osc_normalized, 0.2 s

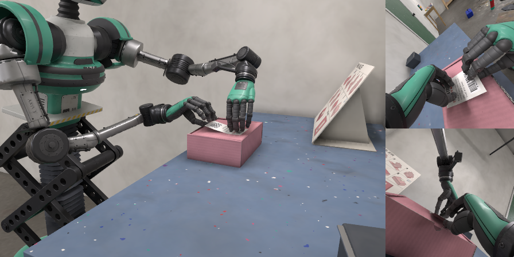R 535 50 878, 88 -10 -46, 46 -6 89, 13, tips 16 33 124, 20 61 125, 5 61 125, -12 58 121, -28 59 110. L 613 42 870, 1 -1 -100, 0 100 -1, 16, tips 15 -31 124, 21 -61 125, 4 -63 125, -13 -63 121, -27 -64 109. Base. Camera 802 -819 1089, -34 91 -25, 94 35 1

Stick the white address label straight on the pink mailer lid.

[0.000, 0.000, 0.000, 0.000, 0.000, 0.000, 0.58, 0.000, -0.007, 0.000, 0.000, 0.000, 0.000, 0.000, 0.000, 0.000, 0.000, 0.010, 0.001, 0.001, 0.019, 0.000, 0.000, 0.000, 0.000, 0.000, 0.000, 0.000, 0.67, 0.000, 0.000, 0.000, 0.000, 0.000, 0.000, 0.000, 0.000, 0.000, 0.000, 0.000, 0.000, 0.000, 0.000, 0.000, 0.000, 0.000, 0.000]
